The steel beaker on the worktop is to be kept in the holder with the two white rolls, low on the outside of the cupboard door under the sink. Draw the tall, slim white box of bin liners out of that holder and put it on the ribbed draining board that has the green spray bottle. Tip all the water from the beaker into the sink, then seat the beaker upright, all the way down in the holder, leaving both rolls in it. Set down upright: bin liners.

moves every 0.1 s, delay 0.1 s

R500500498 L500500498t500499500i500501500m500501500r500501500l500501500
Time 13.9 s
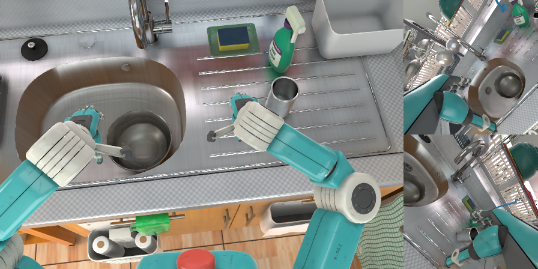C568 R522666325500600500489500599064t510492581i514569582m503570583r492570580l481569568e566654283 L462642306500600500511500401063t510508581i514431582m503430583r492430580l481431568e430633256

R506500502501501503500 L497508498501500499500t500495501i500505501m500505500r500505500l500503502
R514501507502503507500 L491521497502501497500t500495501r500505500
R522502511502505510500 L484534495504501495500i500502501m500501500r500504500l500503502
R527503515503506513500 L479543494505501494500t500483501i500509501m500503500
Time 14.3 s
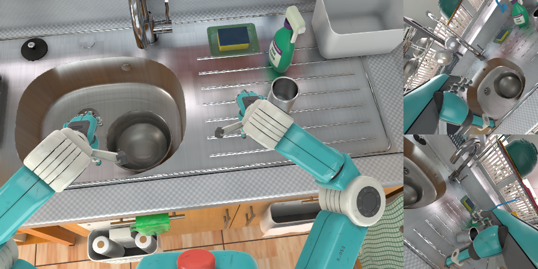C568 R526666327493600502492498600064t510492581i514569582m503570583r492570580l481569568e568655282 L460648306503600502510502401059t510503582i514435583m503435583r492434580l481434569e427636255

R530504517503507516500 L478548494505501493500t500497500i500501500m500501500
R532504518503507516500 L478550494506501493500t501481500i500509501m500507500
R532504518504507516500 L477550494506502493500t500508499i500496499m500501500
R532504518504508516500 L477550494506502493500m500499500
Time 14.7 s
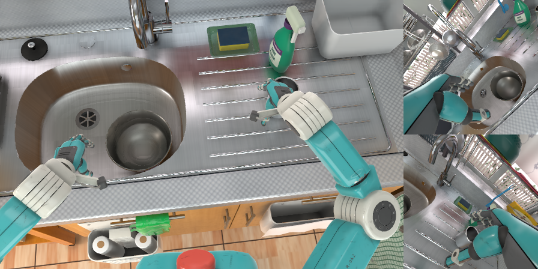C568 R536668334475596506501494600064t510492581i514569582m503570583r492570580l481569568e576660277 L452666304512599509509508401046t510494583i514439584m503437583r492435580l481436570e416651245

R532504517503508517500 L477550494505501493500
R531504517504507516500 L477550494505501492500
R529504516504507516500 L479549492506502492500
R526504514503507516500 L480548488506502493500
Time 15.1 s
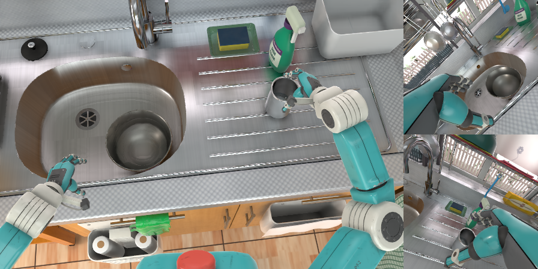C568 R551669343451586517516490598064t510492581i514569582m503570583r492570580l481569568e580664273 L441690302524596517508515402056t510502582i514436583m503436583r492435580l481436570e411661231

R523503510503508516500 L484545480505501494500
R519502508504508516500 L489542472505501494500
R517502506504508515500 L493538467505501494500e503503478
R516502505503507514500e501504498 L495534466504501495500e504501481
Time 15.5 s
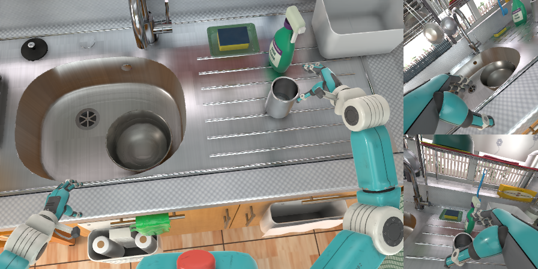C568 R559670348435571527529490595064t510492581i514569582m503570583r492570580l481569568e581667271 L435709293533591523508522403056t510502582i514436583m503436583r492435580l481436570e412663220

R515502505503507514500 L495532466504501495500e501497490
R515503506503507514500 L495534465504502495500e500494499
R515503506503507515500 L495537464504502495500e498499505
R515503506503507516500 L496539467504501495500
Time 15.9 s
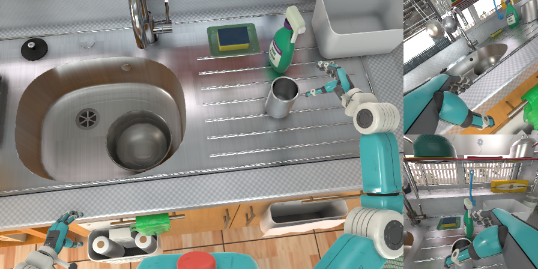C568 R565671351426557536539493592064t510492581i514569582m503570583r492570580l481569568e582668270 L433722281539588527508526404056t510502582i514436583m503436583r492435580l481436570e412663214

R515503506503507515500 L498541474505501494500
R514502505503506513500 L500544488506502493500e500530539
R510501504502505510500 L503546500506502492500e506543542
R506501501501503505500 L505542507506501492500
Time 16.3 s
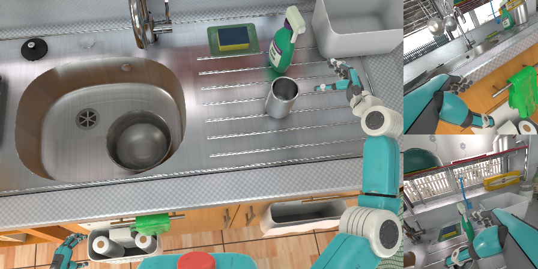C568 R572672355419537546550499587064t510492581i514569582m503570583r492570580l481569568e581671271 L432742271549581532508533406056t510502582i514436583m503436583r492435580l481436570e412670224

R502500499 L505533508505500494500
L503518504503500497500
L501505501
hold
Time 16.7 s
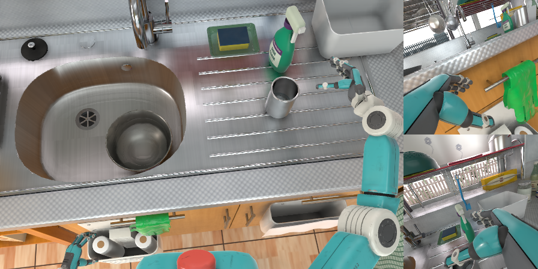C568 R573672355419535548551500586064t510492581i514569582m503570583r492570580l481569568e580672271 L434753273555575536510537408056t510502582i514436583m503436583r492435580l481436570e417685235

hold
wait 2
R499498497 L500499498
R499498496
hold
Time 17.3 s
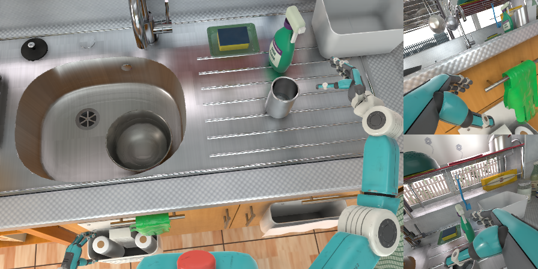C568 R573672355419535548551500586064t510492581i514569582m503570583r492570580l481569568e581672271 L434753274555575536510537408056t510502582i514436583m503436583r492435580l481436570e417685235

hold
hold
hold
R499503498e497505503 L500503499e500505498
R499509498e496513503 L500509499e500511495
